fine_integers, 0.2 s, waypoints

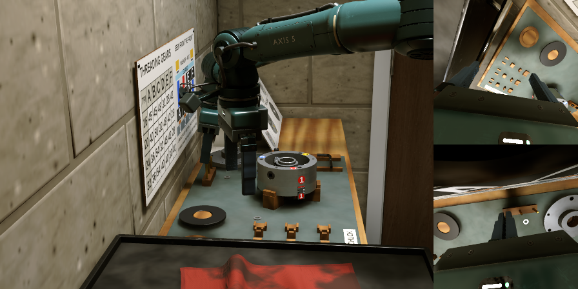R 650 -61 80, 17 1 -98, 10 -99 1, 3. L 526 281 167, 0 0 -100, 36 -93 0, 108. Base. Camera 406 1196 505, 16 -94 -30, -99 -16 -3
64978,-6103,8015,-31237,-1587,-2751,339,52642,28061,16672,30886,5689,-17,10829,0,0,0

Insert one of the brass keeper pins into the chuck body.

64917,-6023,12115,-31248,-1582,-2736,0,52624,28066,16701,30885,5689,-11,10829,-10,9,2
